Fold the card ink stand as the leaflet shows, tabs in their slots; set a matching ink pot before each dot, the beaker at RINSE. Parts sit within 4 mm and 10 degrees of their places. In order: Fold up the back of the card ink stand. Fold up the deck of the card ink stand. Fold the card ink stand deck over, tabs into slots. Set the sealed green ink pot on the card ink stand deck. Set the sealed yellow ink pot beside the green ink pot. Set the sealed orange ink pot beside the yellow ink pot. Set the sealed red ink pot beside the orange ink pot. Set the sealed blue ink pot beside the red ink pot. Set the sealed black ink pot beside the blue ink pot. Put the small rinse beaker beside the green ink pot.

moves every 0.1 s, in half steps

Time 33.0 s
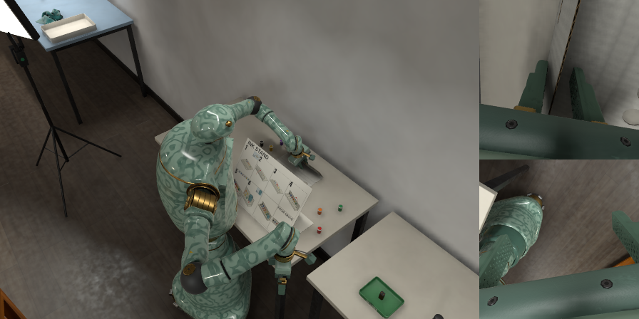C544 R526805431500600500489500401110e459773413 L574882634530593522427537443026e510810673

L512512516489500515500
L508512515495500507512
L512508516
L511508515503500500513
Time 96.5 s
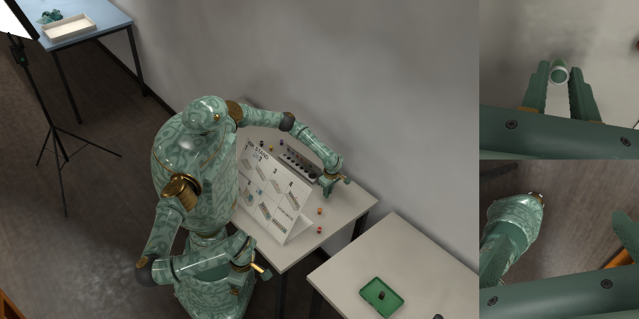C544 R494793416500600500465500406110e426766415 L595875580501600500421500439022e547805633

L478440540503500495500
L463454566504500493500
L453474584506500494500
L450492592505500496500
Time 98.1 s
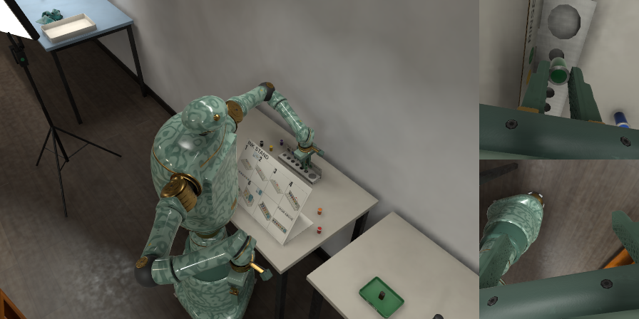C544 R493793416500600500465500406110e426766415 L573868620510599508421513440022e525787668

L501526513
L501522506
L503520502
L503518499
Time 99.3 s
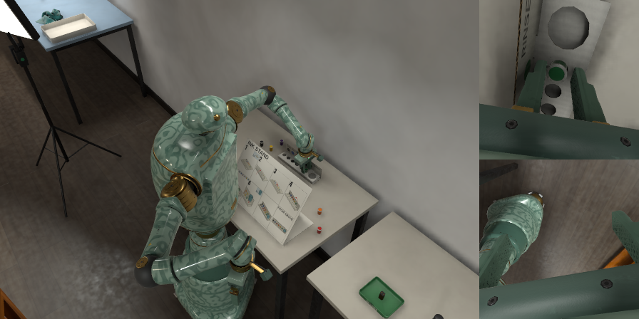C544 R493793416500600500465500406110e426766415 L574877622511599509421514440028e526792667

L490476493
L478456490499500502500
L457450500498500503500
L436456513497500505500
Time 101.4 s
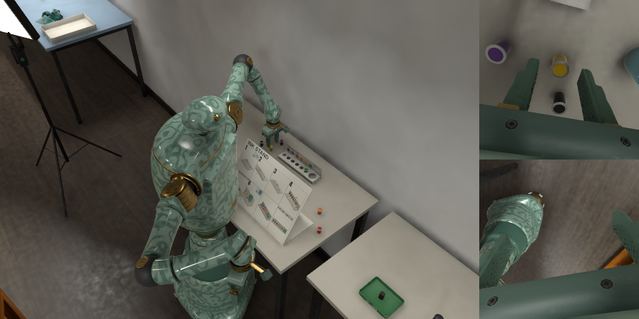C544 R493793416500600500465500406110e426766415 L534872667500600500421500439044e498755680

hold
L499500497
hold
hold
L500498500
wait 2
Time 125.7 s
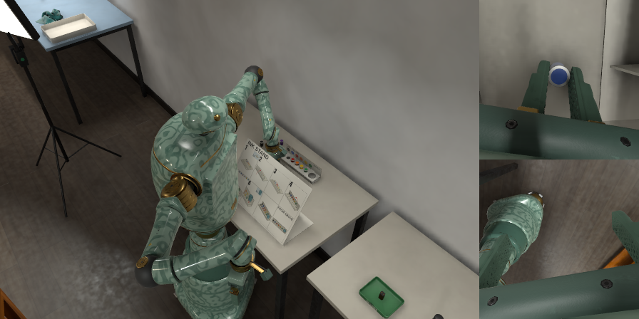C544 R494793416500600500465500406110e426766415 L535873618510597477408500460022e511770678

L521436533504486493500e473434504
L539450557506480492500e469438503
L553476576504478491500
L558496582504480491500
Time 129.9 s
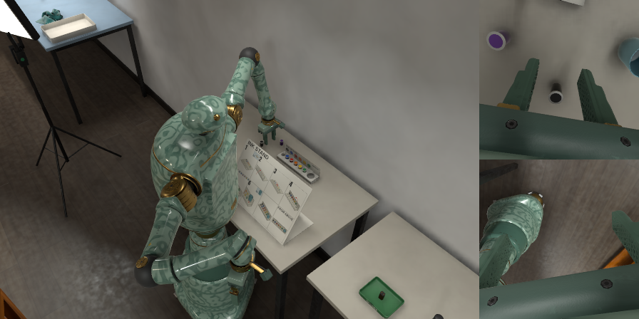C544 R493793416500600500465500406110e426765415 L529868669506600497421503439044e507744674

L455522549505500511500
L469522535503502507500
L483514518
L494504506502500501500
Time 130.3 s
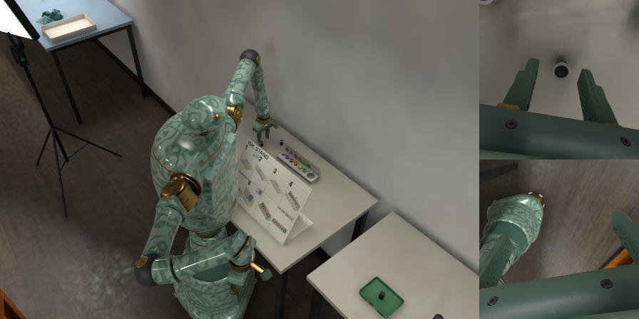C544 R493793416500600500465500406110e426765415 L522872677500600500420500440044e507747675

hold
L500498500
hold
hold
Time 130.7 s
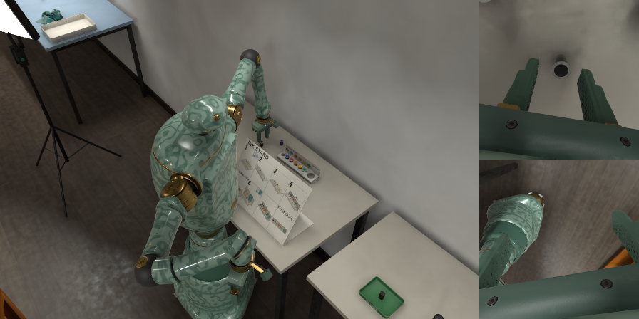C544 R493793416500600500465500406110e426765415 L522872677500600500421500439044e507746675

L496516499
L491532499
L493532500
L496520502
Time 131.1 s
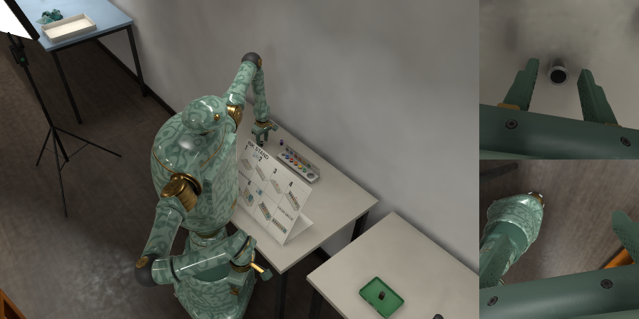C544 R494793416500600500465500406110e426765415 L521878677500600500421500439044e509751676

L499510502
hold
hold
L500498500500500500475
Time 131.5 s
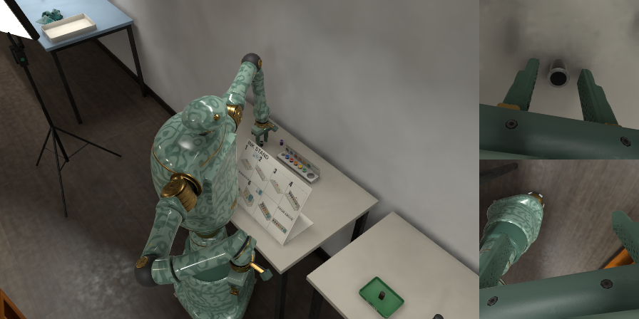C544 R493793416500600500465500406110e426765415 L521879677500600500421500439044e509752676

hold
hold
L500500500
L500496500
L500470500500500500495
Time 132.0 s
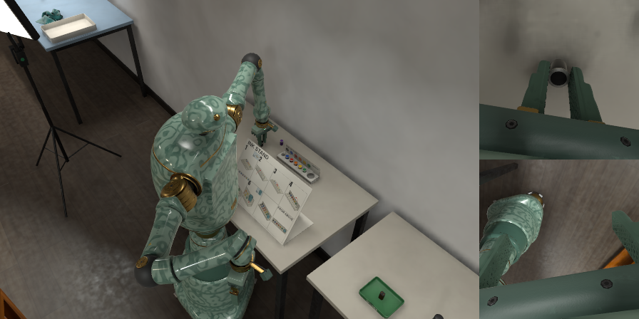C544 R493793416500600500465500406110e426765415 L521878677500600500421500439022e509752676

L505442496501500498500
L525434473503500495500
L547446447504500493500
L568468430506500492500e479496505
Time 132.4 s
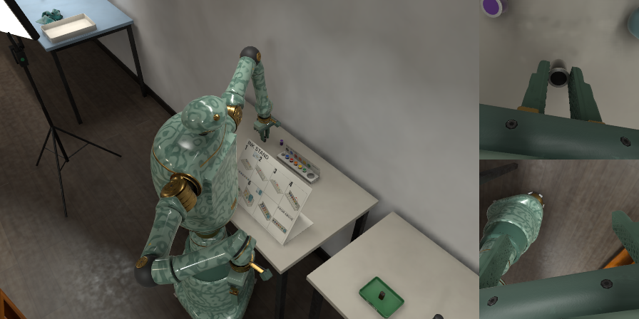C544 R493793416500600500465500406110e426765415 L526866672503600503421504439022e507741673

L579488425506500492500e487528516
L581500426506500492500
L573504431506500492500
L558504442504500493500
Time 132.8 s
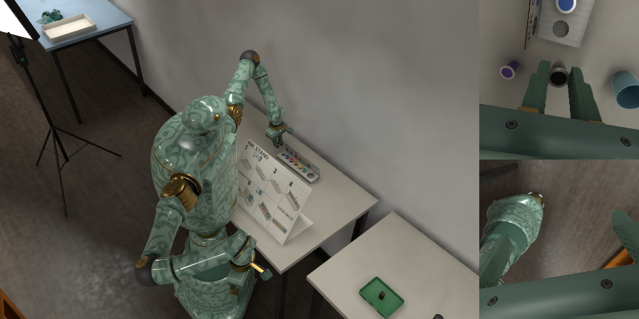C544 R493793416500600500465500406110e426766415 L543865657509599507421511440022e507749676

L541506457
L522504478501500498500
hold
hold
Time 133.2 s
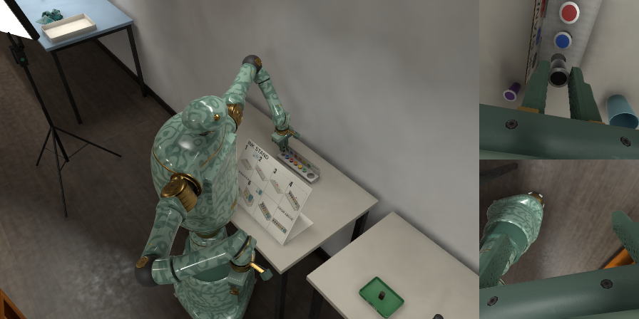C544 R494793416500600500465500406110e426766415 L548866651511599509421514440022e509755676

hold
L496518507500502500500
L491534513
L492536512499502497500
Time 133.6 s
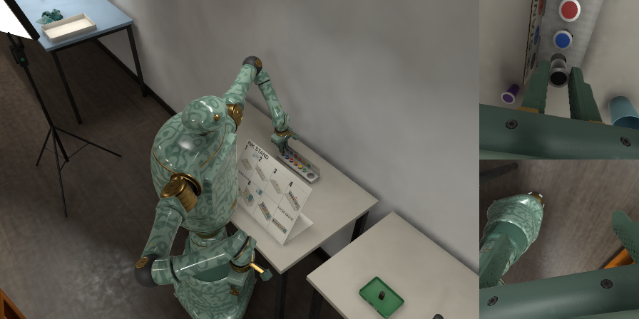C544 R493793416500600500465500406110e426766415 L548870652511599508421514441022e510757677

L496526507
L502520501500500500500
L503516499
L504518501
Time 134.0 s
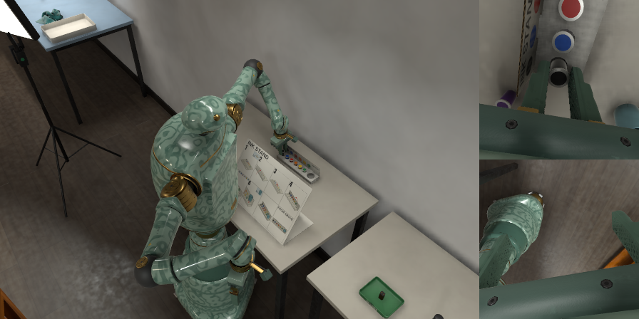C544 R493793416500600500465500406110e426766415 L548875653511599508421514441022e510761677

L501518503
L501516503
L502512501500500500510
L500506500500500500506
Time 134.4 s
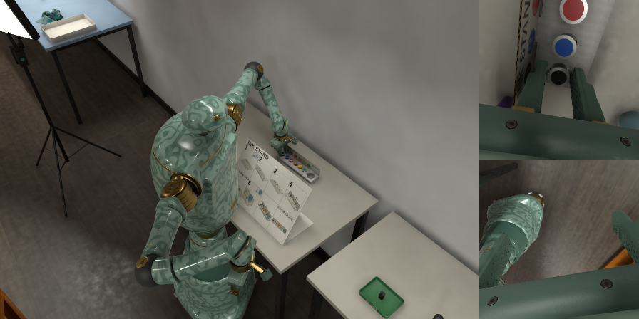C544 R493793416500600500465500406110e426766415 L548878654511599508421514441032e511764677

L498498499
L493482496498494499500
L488462492497486501500
L483450489496476502500
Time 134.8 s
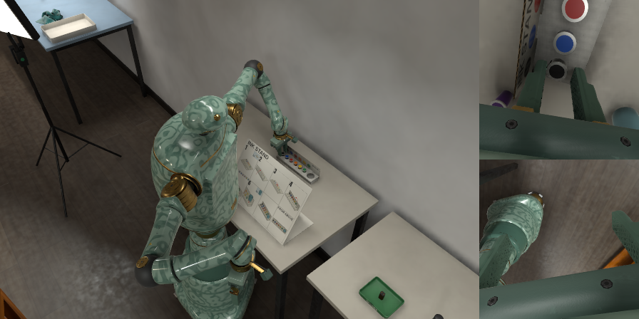C544 R494793416500600500465500406110e426766415 L547874653511599508424513437028e510761677

L479452488493468503500
L465466491492462504500
L452482492492462504534
L445492489492462504500
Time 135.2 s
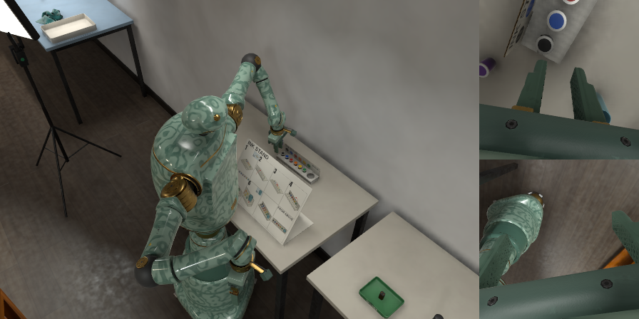C544 R494793416500600500465500406110e426766415 L540867650507600505442508419028e508752676

L443498488493462503500
L442500490495462504500
L443502491494462506500
L446504490494464506500
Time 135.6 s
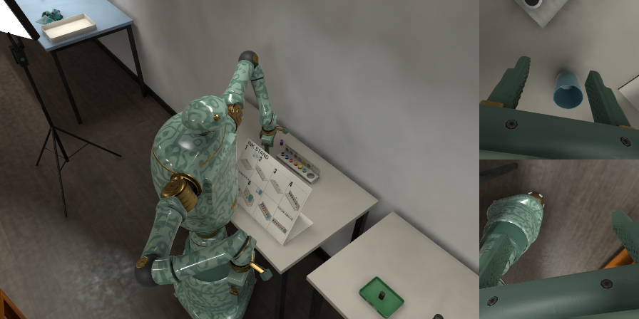C544 R493793416500600500465500406110e426766415 L528867648504600502467503406062e505749676

L449504490494468506500
L457504493497474505500
L466502494498484503500
L481502497499492502500
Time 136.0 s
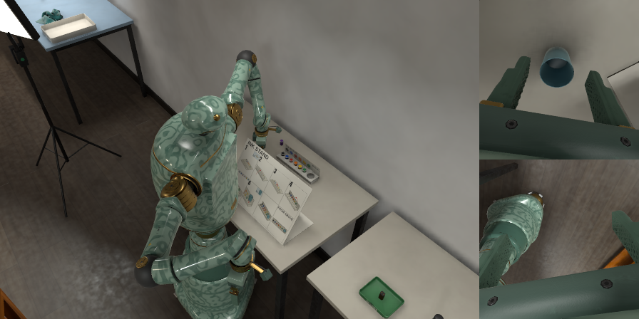C544 R493793416500600500465500406110e426766415 L519867646501600500485500401062e503749677

hold
hold
hold
L499522502
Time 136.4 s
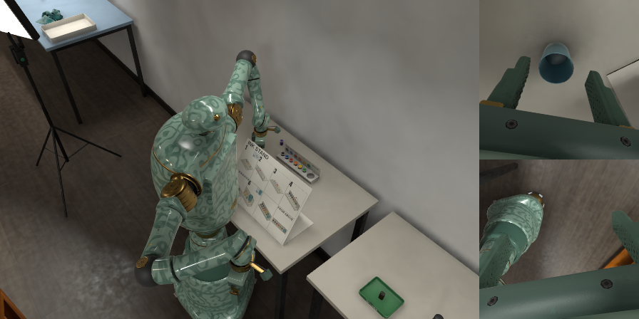C544 R493793416500600500465500406110e426766415 L518868646500600500487500401062e503749677

L495540504502500501500
L497538505
L499522502
L500510500
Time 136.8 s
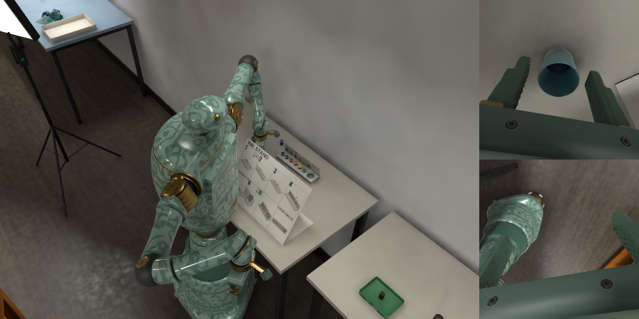C544 R494793416500600500465500406110e426766415 L517875647500600500487500401062e505756678

hold
hold
L500498500500500500476
hold
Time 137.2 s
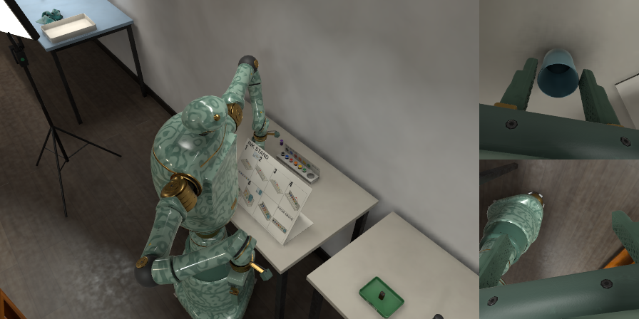C544 R493793416500600500465500406110e426766415 L517875647500600500487500401041e505756678

hold
L500500500500500500496
L499496502
L499470502
L504446498500496500500e477450494
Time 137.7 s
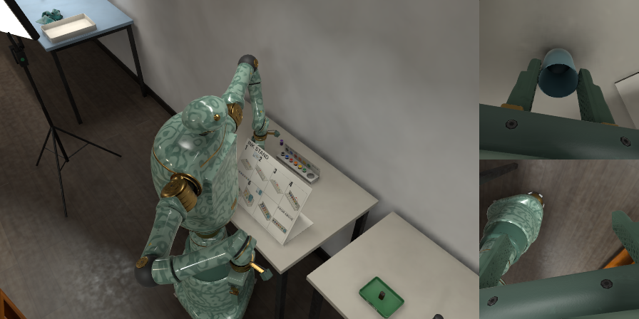C544 R494793416500600500465500406110e426766415 L517873647500600500487500401040e504754678

L529440481500484500500
L559448465500472500500
L581466455500468500500
L589484449500466500500
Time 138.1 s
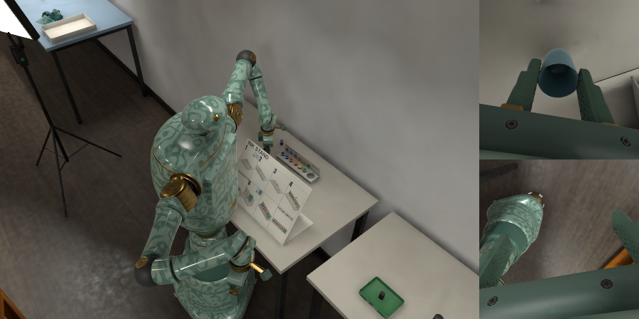C544 R493793416500600500465500406110e426766415 L528862641500600501504501400040e504750677

L593494447498466499500
L596496446498466499500
L596498446500466500500
L594500445500466500500
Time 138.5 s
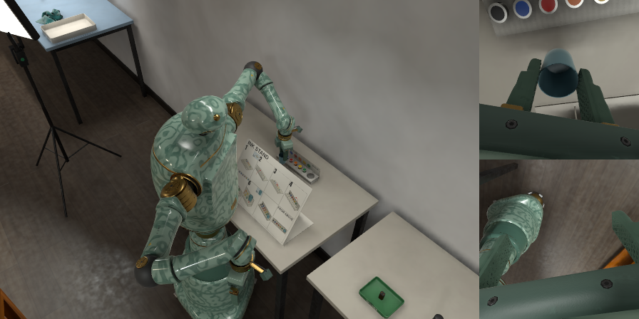C544 R493793416500600500465500406110e426766415 L548861630499600500529501404040e512767677

L593502447499466497500
L595504448499466497500
L590508452501468498500
L583510455501472498500e552576448
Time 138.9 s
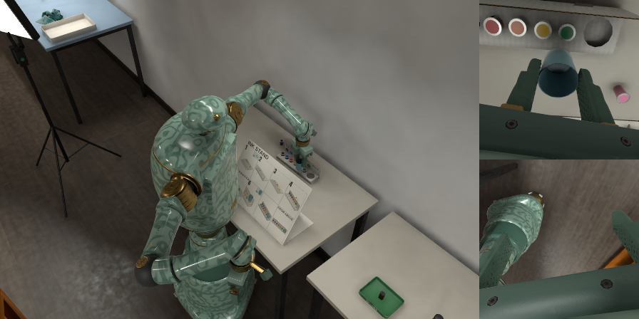C544 R493793416500600500465500406110e426766415 L568862619499600500552500414040e521789670

L566512462501480498500
L547510473501488498500
L522508488
L507502497
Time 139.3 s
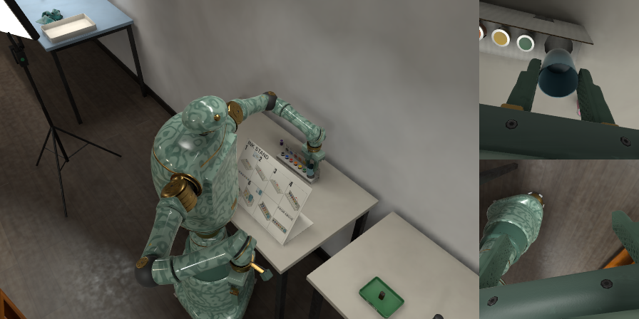C544 R494793416500600500465500406110e426766415 L579864612500600500560501420040e528798663

hold
hold
L504510508
L507520512500498500500
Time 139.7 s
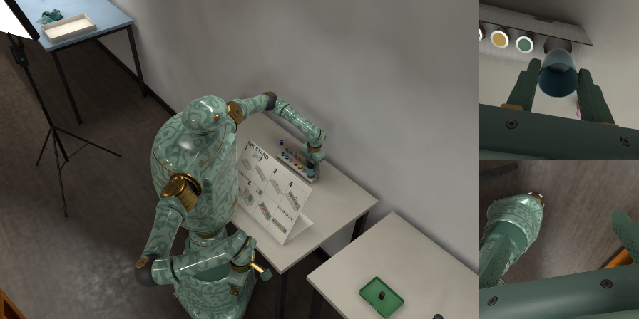C544 R493793416500600500465500406110e426766415 L579865613500600501560500420040e528798662

L504524508
L501522503
L502520501498500499500
L502518504
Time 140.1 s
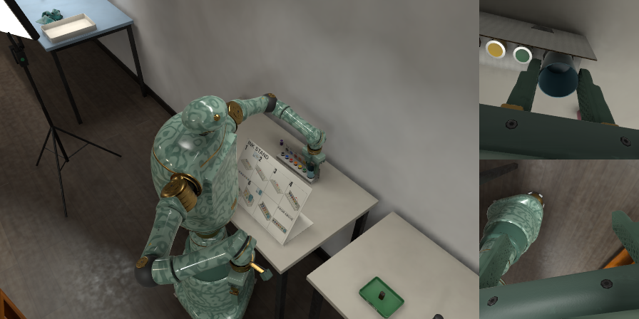C544 R493793416500600500465500406110e426766415 L580870614500600500561500421040e528800662

L501518503
L498518499
L498516499
L500512500500500500510
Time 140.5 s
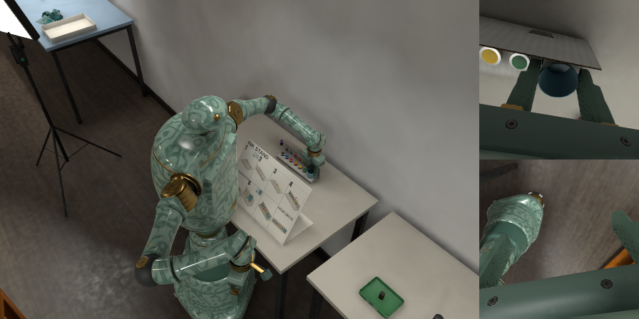C544 R493793416500600500465500406110e426766415 L580874614500600500561500421040e528801661

L500506500500500500507
hold
hold
L498494499
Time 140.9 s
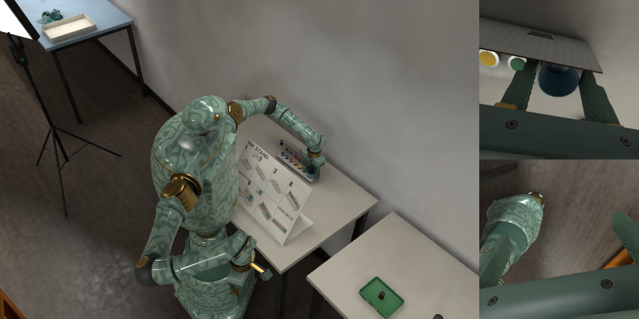C544 R493793416500600500465500406110e426766415 L580875614500600500561500421047e528802661

L495474497
L486450496
L463438494
L436438495
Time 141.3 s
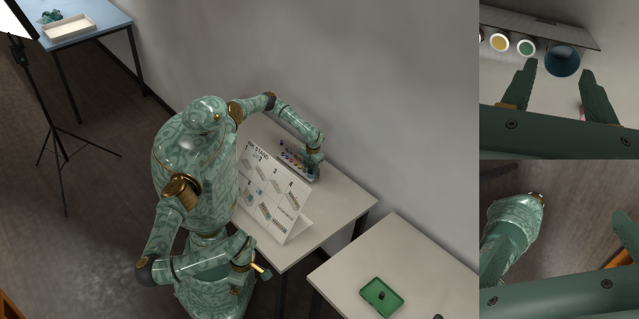C544 R494793416500600500465500406110e426766415 L576866613501600500561499421047e527797664

L423446499
L423456504501500503500
L436472503
L451488501
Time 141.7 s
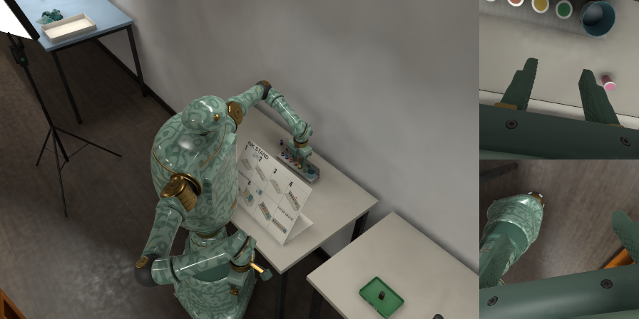C544 R493793416500600500465500406110e426766415 L562857613501600500561500421047e521786671

L471496500
hold
hold
hold
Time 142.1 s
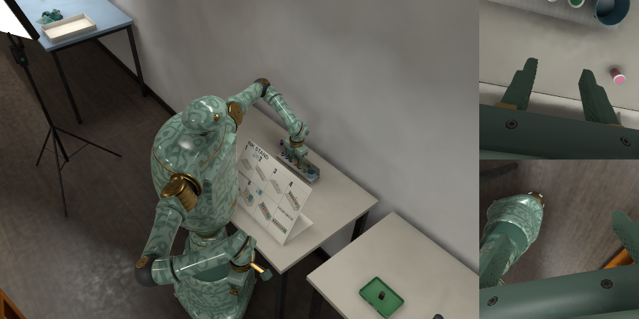C544 R493793416500600500465500406110e426766415 L558856613500600500561500421047e520784672

hold
L499500502
hold
hold
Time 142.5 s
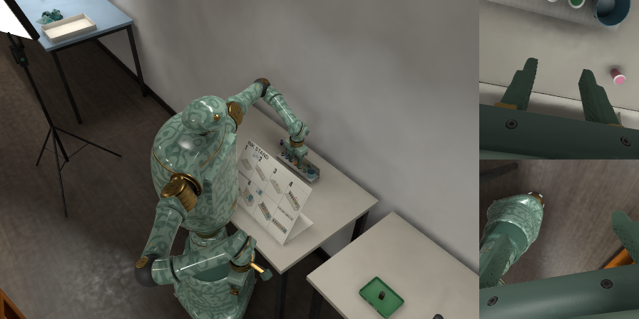C544 R493793416500600500465500406110e426766415 L558857613500600500561500421047e520784672

hold
hold
hold
hold
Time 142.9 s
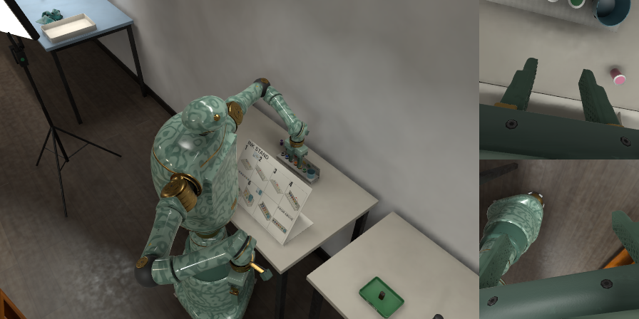C544 R493793416500600500465500406110e426766415 L558857613500600500561500421047e520784672

done
